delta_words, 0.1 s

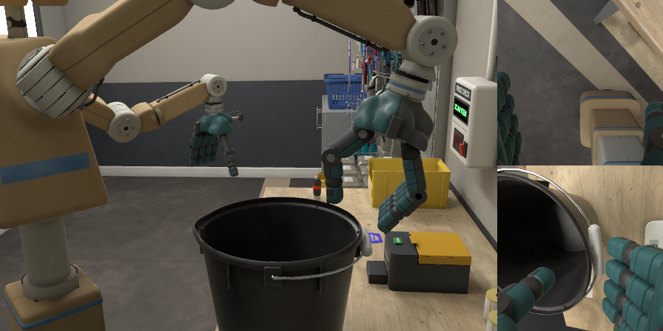R 178 300 781, -32 95 1, 91 31 -28, 62, tips 0 -45 180, 43 42 183, 14 42 183, -14 42 183, -43 42 183. L -124 490 1667, 0 100 0, 61 0 -79, 156, tips 0 97 180, 43 -93 183, 14 -93 183, -14 -93 183, -43 -93 183. Camera 1514, -1 29 96, 100 3 0

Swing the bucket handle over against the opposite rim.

R left 1 down 4 tipnear 1 open 1t500499500i500500500m500500500r500500500l500500500 L right 0 tipaway 0
